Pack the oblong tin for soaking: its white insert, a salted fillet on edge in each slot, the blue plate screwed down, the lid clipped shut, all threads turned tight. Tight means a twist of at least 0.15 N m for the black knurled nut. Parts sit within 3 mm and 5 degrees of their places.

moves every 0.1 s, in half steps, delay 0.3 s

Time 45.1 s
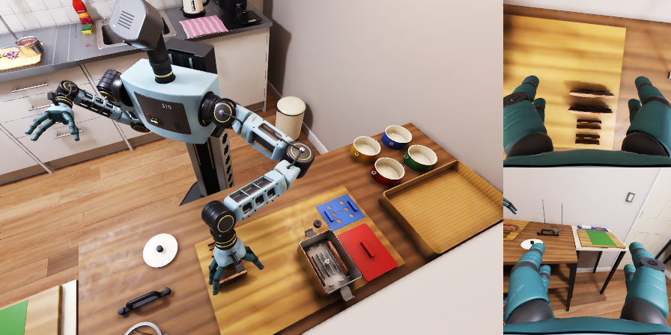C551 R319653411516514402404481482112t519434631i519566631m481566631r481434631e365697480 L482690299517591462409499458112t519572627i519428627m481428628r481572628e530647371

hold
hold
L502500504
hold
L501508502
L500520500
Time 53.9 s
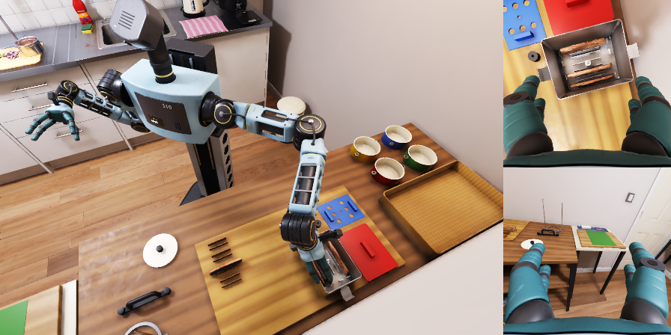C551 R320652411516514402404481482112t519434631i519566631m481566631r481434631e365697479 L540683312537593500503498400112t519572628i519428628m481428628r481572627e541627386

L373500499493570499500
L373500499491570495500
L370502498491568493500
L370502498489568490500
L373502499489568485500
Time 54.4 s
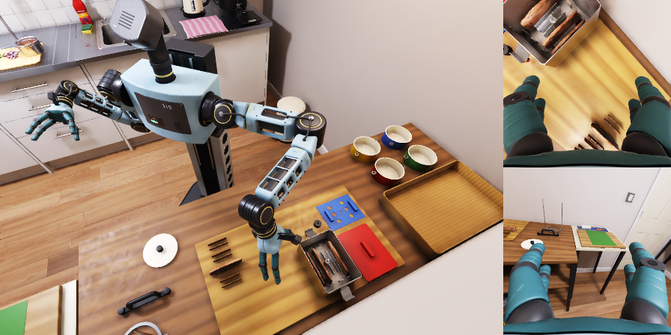C551 R320652411516514402404481482112t519434631i519566631m481566631r481434631e365697480 L512683311531592477452494413112t519572628i519428628m481428628r481572627e541628385

L376502500488566481500e471560454
L386518499488560481500e467556455
L406542499488548483500e466556462
L436562499493532488500e474544474
L466564502495518493500e487532490
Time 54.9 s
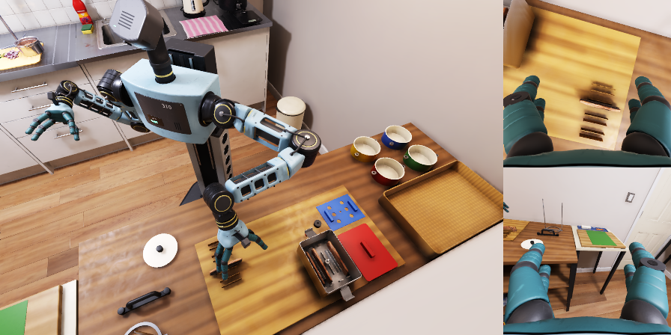C551 R320652411516514402404481482112t519434631i519566631m481566631r481434631e365697479 L484684310524586455415497448112t519572628i519428628m481428628r481572627e535640376

L488550503
L497528503
hold
hold
hold
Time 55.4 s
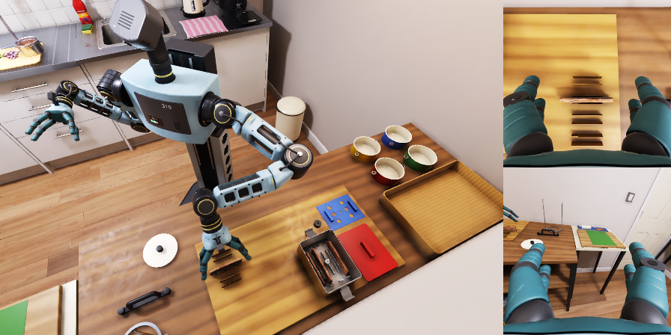C551 R319653411516514402404481482112t519434631i519566631m481566631r481434631e365697480 L476696309522583448408500461112t519572628i519428628m481428628r481572627e532647373

L503514501
L503530501
L503542501
L501544502
L501538502
L499530503
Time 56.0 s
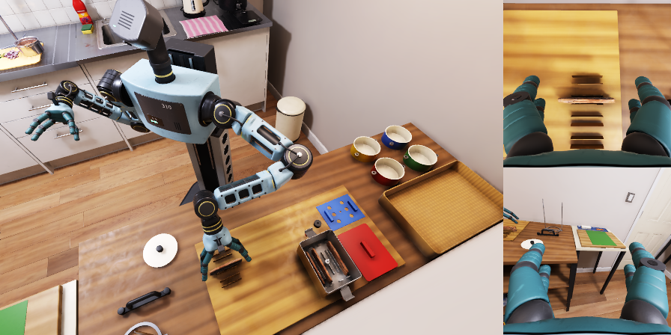C551 R319653411516514402404481482112t519434631i519566631m481566631r481434631e365697479 L476699309522583448408500461112t519572628i519428628m481428628r481572627e532648373

L501518502
hold
hold
hold
Lt500495503i500505503m500504503r500496503
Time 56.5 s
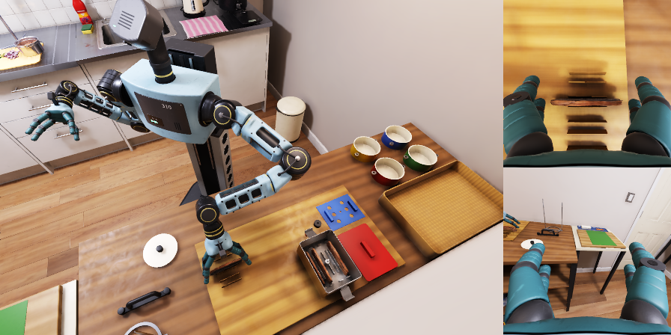C551 R319653411516514402404481482112t519434631i519566631m481566631r481434631e365697479 L476706309522583448408500461112t519572628i519428628m481428628r481572627e531650373

Lr500492504
Li500506503m500505503r500497502
Lt500495502i500506502m500506502r500496502
Lt500499500i500503501m500504501r500499500
Lt500496501i500507502m500509503r500494502
Lt500493502i500511503m500514504r500488504
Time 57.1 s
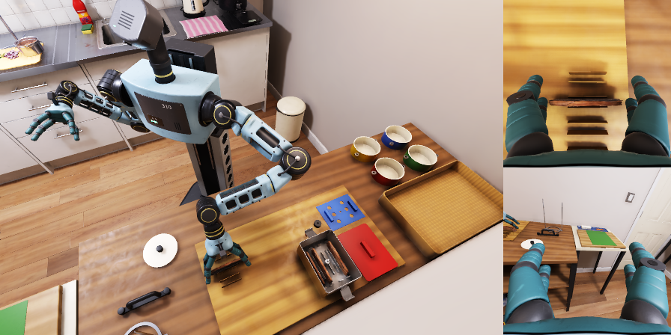C551 R319653411516514402404481482112t519434631i519566631m481566631r481434631e365697479 L476707309522583448408500461112t519568630i519433631m481431630r481568630e531650373

Lt500491503i500515504m500517505r500484505
L499494503
L501472502t500503498i500493497m500502500r500496501
L503446501501498502500t500506498r500496501
L514414503502492504500
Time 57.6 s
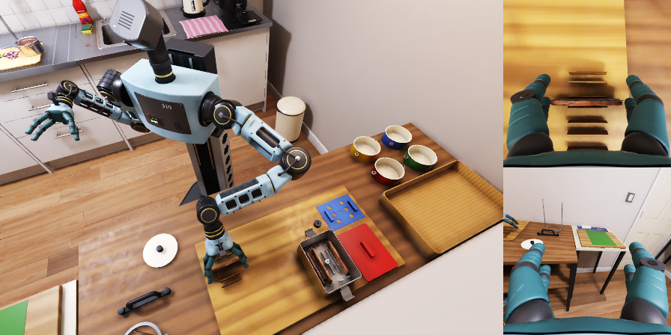C551 R319653411516514402404481482112t519434631i519566631m481566631r481434631e365697479 L476706309522583448408500461097t519559633i519446634m481435631r481566630e531650373

L530396504504486505500r500495501
L560396507508472508500m500504501
L584412507511460510500i500499500m500505502r500495502
L606442508512448512500m500506502r500494502
L615470509512442512500
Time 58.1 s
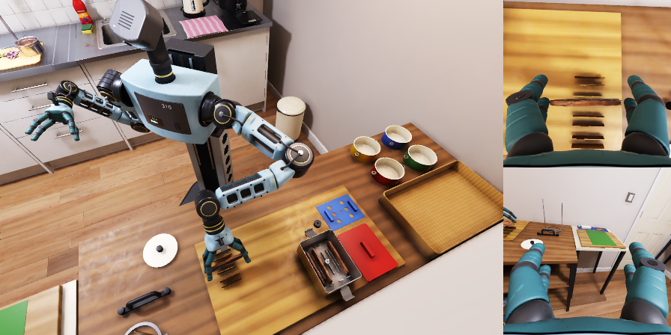C551 R319653411516514402404481482112t519434631i519566631m481566631r481434631e365697479 L480692310523584451410499456111t519564631i519437631m481433630r481566630e534643375

L620488509510440509500m500507502
L620494509509438507500r500493502
L620496511510438502500m500508502
L618496510509438500500m500508503r500492503
L618498510506440498500m500509503
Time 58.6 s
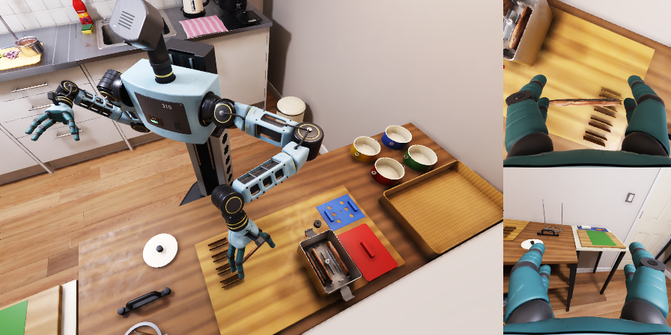C551 R320652411516514402404481482112t519434631i519566631m481566631r481434631e365697479 L503682311531590469435497424112t519564631i519436631m481434630r481566630e540630384

L618498510505440496500
L618498510503438492500m500509503r500491503
L618498510504438489500m500509503
L618500510503440486500m500510503r500490503
L618500510502442484500
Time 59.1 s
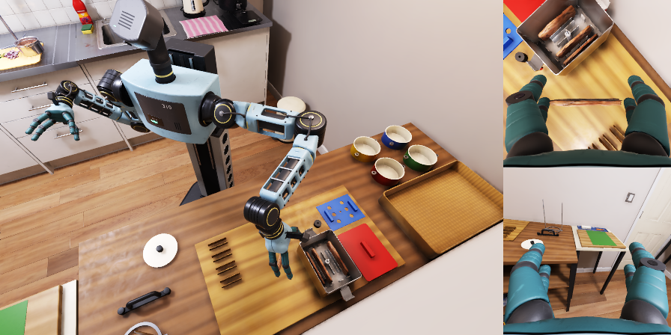C551 R320652411516514402404481482112t519434631i519566631m481566631r481434631e365697479 L530682314540591491476501403112t519564631i519436631m481435630r481566631e541626387

L613500510500444480500m500510503
L604502509500448480500r500489503
L582508508499458483500m500511504
L560514507498470486500r500489503
L533510505500484489500r500489503
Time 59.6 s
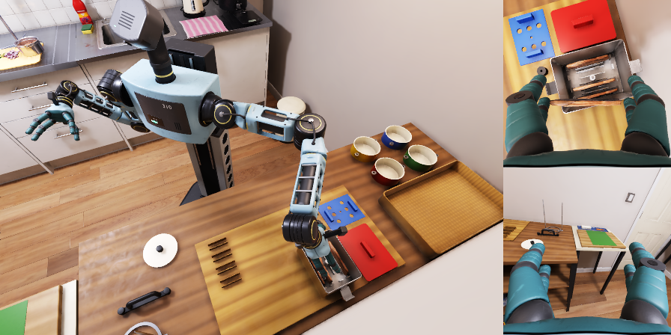C551 R320652411516514402404480482112t519434631i519566631m481566631r481434631e365697480 L556682316548587513521503402112t519564631i519436631m481435630r481565631e540630384

L514504503m500512503
Lm500512503r500488503
hold
L499498503m500512503
L499502503m500513503
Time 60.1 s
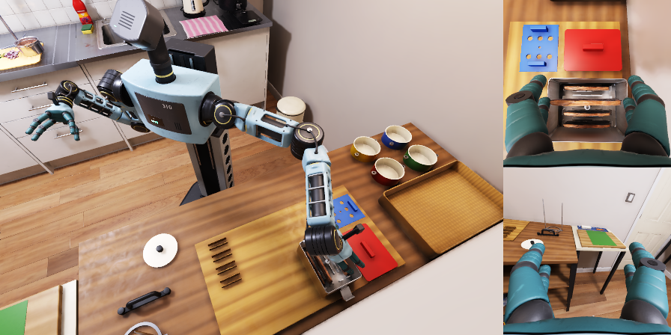C551 R320652411516514402404480482112t519434631i519566631m481566631r481434631e365697480 L567684317551583522539500408112t519564631i519436631m481435631r481565631e539634381

L498516501
L497534499
L499554498r500487504
L500568500
L499572503m500513504
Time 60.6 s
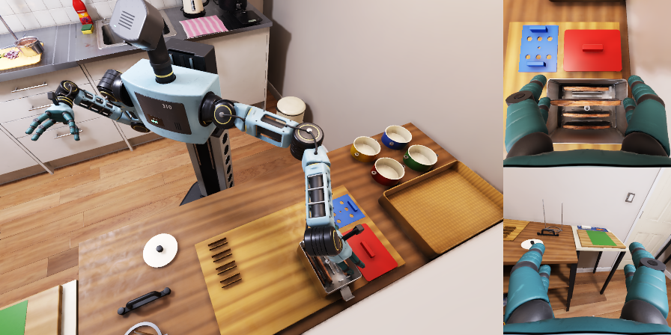C551 R320652411516514402404480482112t519434631i519566631m481566631r481434631e365697479 L567686317552583522538500408112t519564631i519436631m481436631r481565630e539634381

L499566503r500486504
L497552503
L499536503
L497520503r500486504
hold
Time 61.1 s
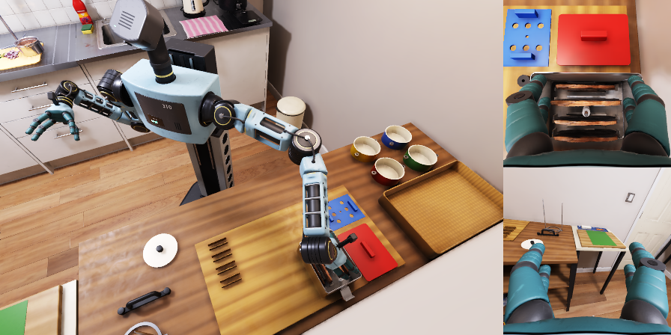C551 R320652411516514402404480482112t519434631i519566631m481566631r481434631e365697480 L567701316552583522538500408112t519564631i519436631m481436631r481565631e537639379

L498500501m500514504r500485504
hold
hold
Lt500504499i500496499m500510503r500489503
Lt500508496i500492496m500504501r500496501
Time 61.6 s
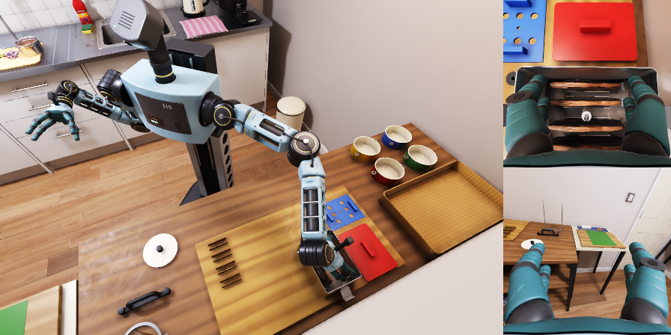C551 R320652411516514402404480482112t519434631i519566631m481566631r481434631e365697479 L567704316552583522538500408112t519564631i519436631m481435631r481564631e537640379

Li500492497m500503501r500497501
Lm500502500r500499500
Lt500502499m500501500r500499500
Lm500501500r500501500
Lm500499500r500501500
Lm500498499r500502499
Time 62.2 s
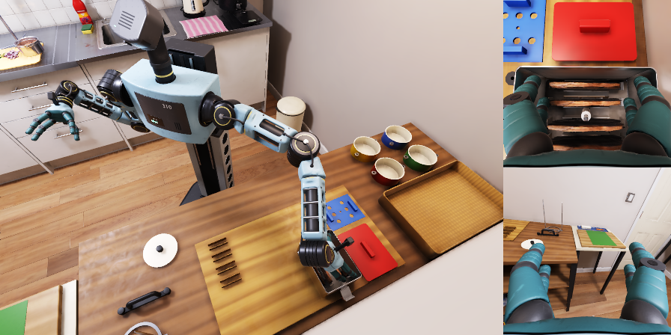C551 R320652411516514402404481482112t519434631i519566631m481566631r481434631e365697479 L567705316552583522538500408112t519572627i519428628m481434630r481566630e537640379

Lm500498499r500502499
Lm500497499r500503498
Lm500496499r500504499
Lr500503499
L499496503m500498499
L499478503
